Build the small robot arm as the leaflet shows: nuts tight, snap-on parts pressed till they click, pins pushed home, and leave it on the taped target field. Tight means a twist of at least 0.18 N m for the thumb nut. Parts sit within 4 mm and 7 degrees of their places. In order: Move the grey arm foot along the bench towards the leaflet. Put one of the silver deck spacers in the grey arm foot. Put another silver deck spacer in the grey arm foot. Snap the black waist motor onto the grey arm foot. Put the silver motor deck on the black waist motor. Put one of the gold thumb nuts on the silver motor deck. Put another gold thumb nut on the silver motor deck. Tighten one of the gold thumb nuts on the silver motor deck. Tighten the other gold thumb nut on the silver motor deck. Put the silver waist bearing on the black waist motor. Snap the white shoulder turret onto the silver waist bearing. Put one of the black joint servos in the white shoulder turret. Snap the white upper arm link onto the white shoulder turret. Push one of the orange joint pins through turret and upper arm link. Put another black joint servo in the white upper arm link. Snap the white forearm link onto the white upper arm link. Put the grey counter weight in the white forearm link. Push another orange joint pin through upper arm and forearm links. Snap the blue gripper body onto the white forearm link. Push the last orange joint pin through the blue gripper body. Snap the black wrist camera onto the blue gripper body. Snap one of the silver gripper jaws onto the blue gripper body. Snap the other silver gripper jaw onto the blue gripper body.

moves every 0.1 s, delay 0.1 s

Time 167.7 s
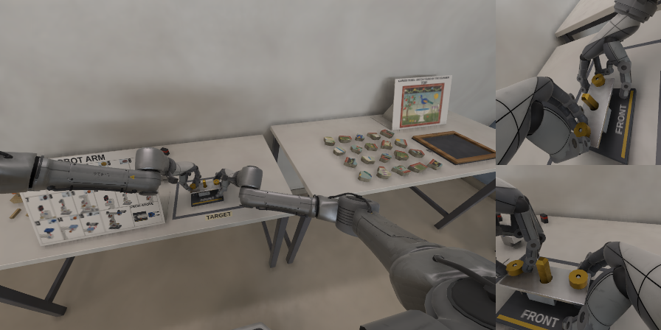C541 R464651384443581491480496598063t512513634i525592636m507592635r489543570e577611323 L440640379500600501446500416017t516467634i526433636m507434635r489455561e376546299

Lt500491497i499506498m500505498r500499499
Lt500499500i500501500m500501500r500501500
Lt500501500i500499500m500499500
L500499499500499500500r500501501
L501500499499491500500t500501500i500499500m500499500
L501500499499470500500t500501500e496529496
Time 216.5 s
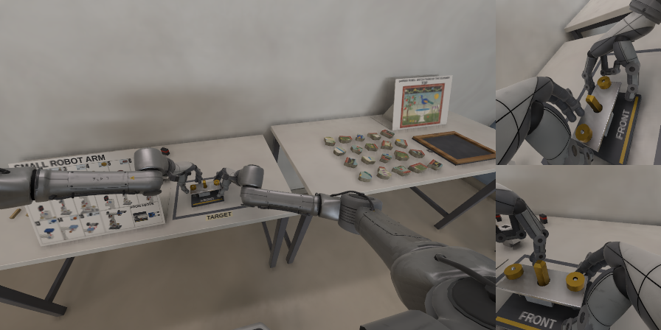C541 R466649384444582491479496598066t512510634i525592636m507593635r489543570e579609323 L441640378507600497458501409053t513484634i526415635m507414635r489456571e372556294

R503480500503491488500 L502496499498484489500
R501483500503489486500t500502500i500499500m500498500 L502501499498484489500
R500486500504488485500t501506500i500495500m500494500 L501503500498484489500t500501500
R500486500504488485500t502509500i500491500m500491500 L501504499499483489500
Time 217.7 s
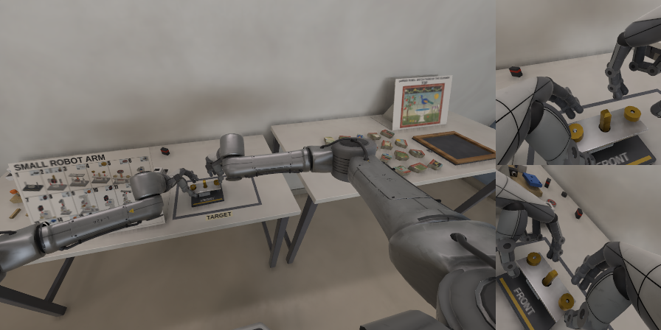C541 R465632384499600499438500578038t514523634i525576635m507577635r489543572e570575342 L443642378550585517527504404064t512489634i526409635m507409635r489456571e368588278

R501499499t500504500i500498500m500498500r500500499e498497501 L501507497505484490500
Rt500510499i500495499m500495499r500500497 L501507497506484491500
R501499499t500500501i500501500m500500501r500500499 L501510497505488494500
Ri500502500m500501500r500500501 L502512498503493496500
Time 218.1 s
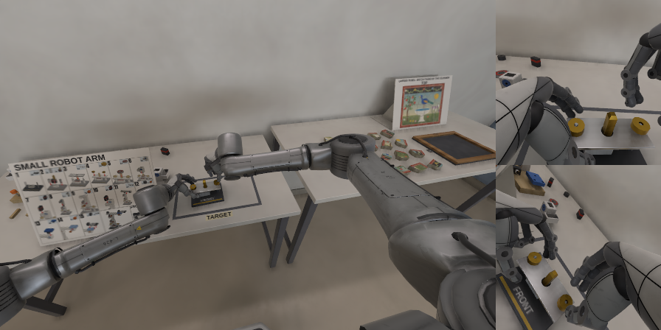C541 R465632384500600500437500578026t515530634i525572635m507573635r489543570e568573343 L443645378555576535549505413064t512489634i526409635m507409635r489456571e372604269

L502513499e509513497
Rt500498500m500501500 L502513500e506509499
L501511499e505507500
L501509499e505506499
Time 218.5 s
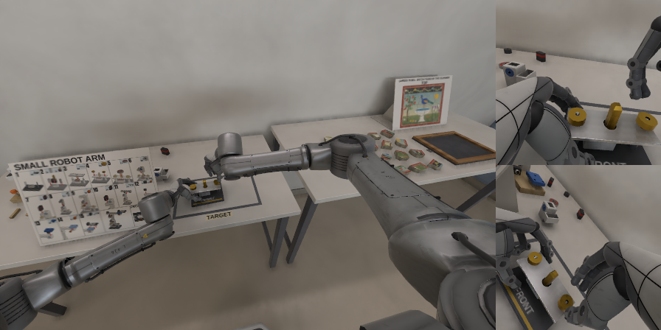C541 R465632384500600500437500578033t514526635i525575635m507575635r489543572e568573343 L443650378555574538552505415064t512489634i526409635m507409635r489456571e375611266

L500507499e504504500
L500508499500499501500e505504500
L500509500e504505500
hold
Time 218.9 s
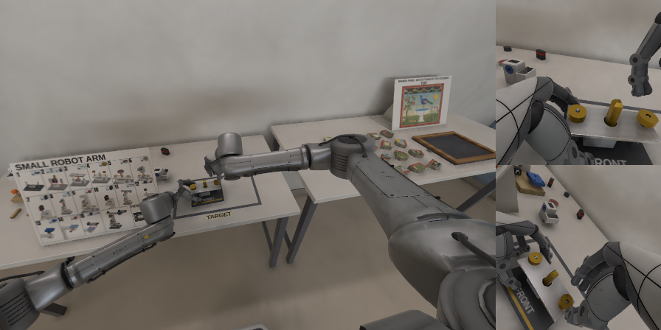C541 R465632385500600500437500578033t514526634i525575635m507575635r489543572e568573344 L443651379556574538552504415063t512489634i526409635m507409635r489456571e376612267

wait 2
Lm499499500
hold
R501500501
hold
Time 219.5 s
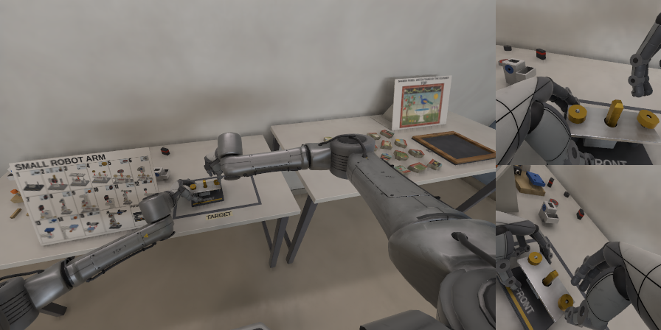C541 R465632385500600500437500578033t514526634i525575635m507575635r489543572e568573344 L443651379556574538552504415064t512489634i526409635m507409635r489456571e376612267

Lm499499501
hold
Lm499498501
hold
R500500500e498492502
Re498482504 Lt500501501
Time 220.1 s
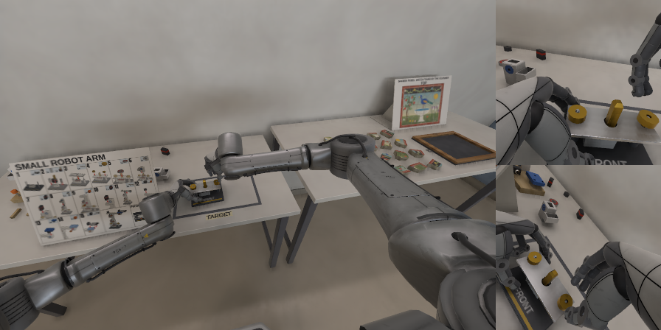C541 R465632385500600500437500578033t514526634i525575635m507575635r489543572e568573344 L443651379556574538552504415064t512489634i526409635m507409635r489456571e376612267

Re498474505
Re496473505
Lt500501500
hold
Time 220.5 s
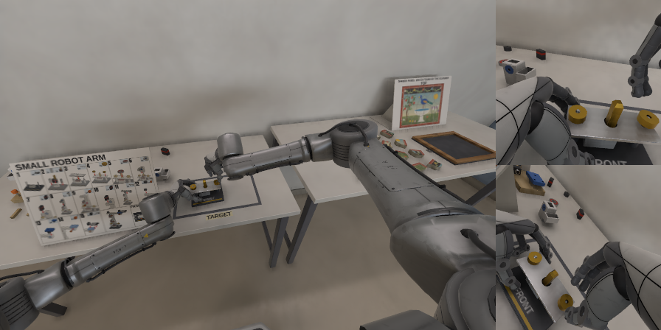C541 R465632385500600500437500578033t514526634i525575635m507575635r489543572e567564346 L443651379556574538552504415064t512489634i526409635m507409635r489456571e376612267

Lm499497501
hold
hold
R500503500500494500500 L501509499501500501500
R500507500500487500500 Lm499497500
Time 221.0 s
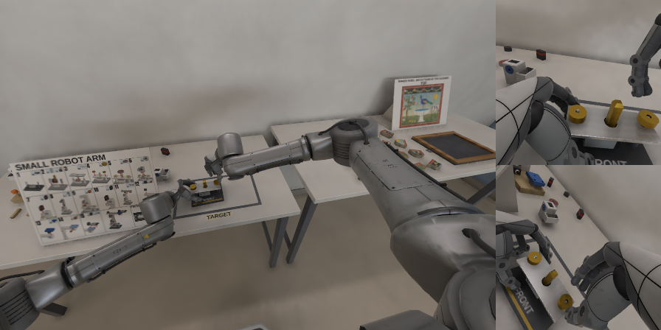C541 R465632385500600500437500577033t514526634i525575635m507575635r489543572e567563346 L443651379556574538552504415064t512489634i526409635m507409635r489456571e376612267

R501509500500484501500e504495500
R501509500500483501500
R501509500500483500500
R500509500500485500500
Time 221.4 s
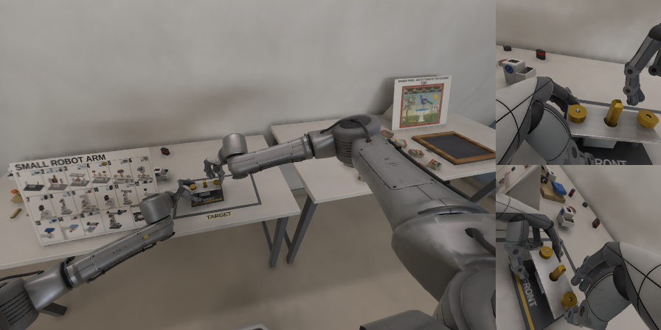C541 R465636385500600500421500561033t514526634i525575635m507575635r489543572e568561346 L443651379556574538552504415064t512489634i526409635m507408635r489456571e376612267

R500508500500491500500 Lt500502500
R500508500500496500500
hold
Lm499499501
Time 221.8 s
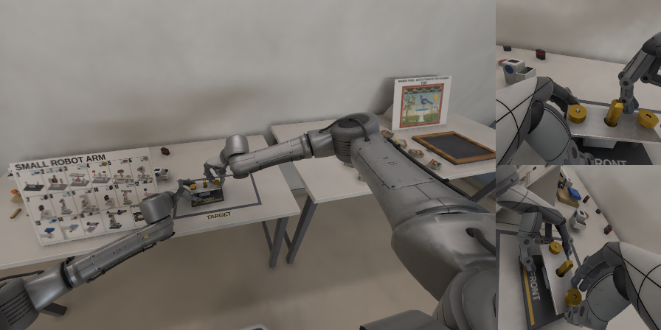C541 R465640385500600500414500551033t514526634i525575635m507575635r489543572e567560346 L443651379556574538552504415064t512489634i526409635m507408635r489456571e376612267

R501500500
Rt501505500i500497500m500496500
Rt501506500i500496500m500495500
Rt501506500i500496500m500495500
Rt501505500i500496500m500495500 Lt500502501
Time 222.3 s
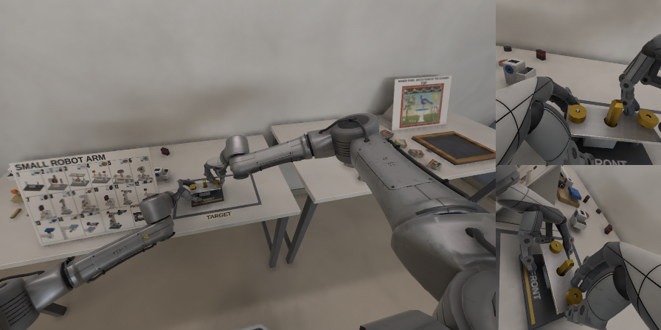C541 R465640385500600500414500551027t515529634i525573635m507572635r489543572e567561346 L443651379556574538552504415064t512489634i526409635m507409635r489456571e376612267

Rt500499500i500496500m500495500
Rt500499500i500496500m500495500
Ri500495500m500499500
Rt500504499i500499500m500498499
Rt501510498i500498499m500496498r500500498 Lm500499501
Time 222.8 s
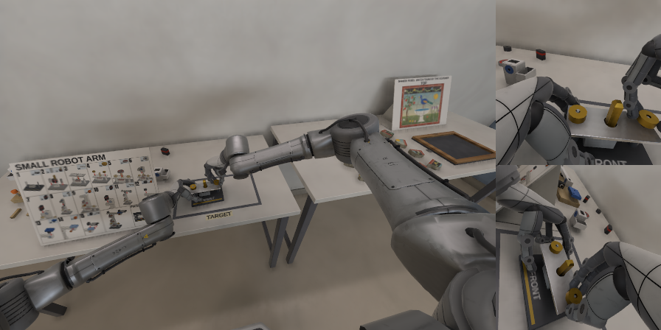C541 R465640385500600500414500551021t515530635i526567636m507567636r489543572e567561346 L443651379556574538552504415064t512489634i526409635m507409635r489456571e376612267

Rt501515496i499495498m499493497r500500497 Lt500503500
Rt501513496r500500497
R500500500500501500500t501513496i499494498r500500497
Rt501513496r500500497 Lm499499500
Rt501513497r500500497
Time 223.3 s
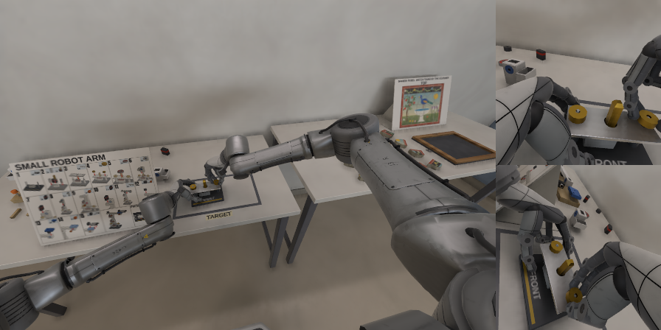C541 R465640385500600500414500551018t516532634i525567635m506566635r489543568e567561346 L443651379556574538552504415064t512489634i526409635m507409636r489456571e376612267

R500500499499512500500t501514496r500500497
R500500499499534500500t501514496i499494498r500501497
R500500499500551500500t501515496i499493498m500493497r500501497e486533496
R499500500501558500500t501516496i499492498m500492497r500501497
